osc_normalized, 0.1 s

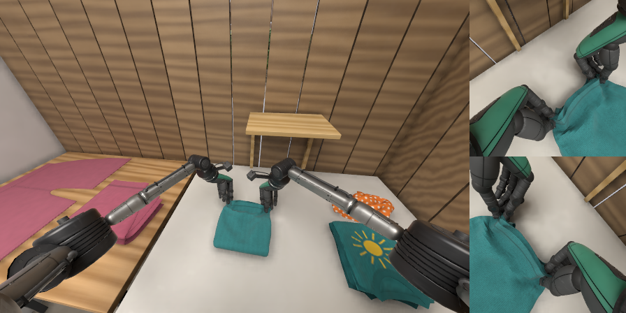R 573 -37 822, -36 -3 -93, 89 29 -36, 0, tips 15 37 125, 21 52 126, 1 51 126, -12 46 122, -28 49 109. L 581 113 836, -35 -24 -91, -91 33 26, 0, tips 15 -38 124, 22 -51 126, 5 -47 123, -13 -47 122, -28 -49 109. Base. Camera 136 14 1342, 83 13 -54, 15 -99 -1

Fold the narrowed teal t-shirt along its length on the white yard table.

[-0.005, -0.001, 0.035, 0.012, -0.014, 0.004, 1.00, 0.000, 0.000, 0.000, 0.000, 0.000, 0.000, 0.000, 0.000, 0.000, 0.000, 0.000, 0.000, 0.000, 0.000, 0.000, -0.002, 0.000, 0.026, 0.015, -0.008, 0.001, 1.00, 0.000, 0.000, 0.000, 0.000, 0.000, 0.000, 0.000, 0.000, 0.000, 0.000, 0.000, 0.000, 0.000, 0.000, 0.000, 0.000, 0.000, 0.000]
